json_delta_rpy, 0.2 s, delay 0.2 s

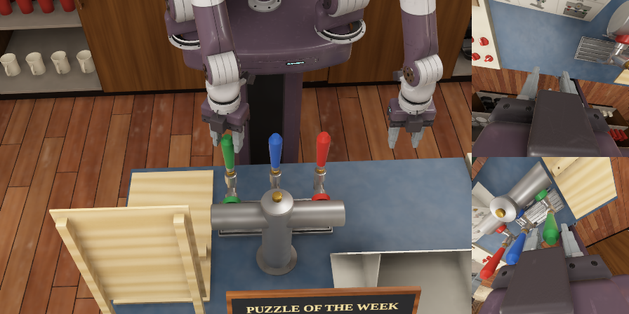R 385 -99 370, 0 -1 -100, -42 -91 1, 42. L 352 315 317, -1 0 -100, -1 -100 0, 44. Base. Camera 1235 -33 1326, -64 -4 -76, 0 100 -5

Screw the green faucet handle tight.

{"right": {"position": {"x": -0.2, "y": 0.6, "z": 0.1}, "rotation": {"roll": 0.0, "pitch": -0.1, "yaw": 25.4}}}
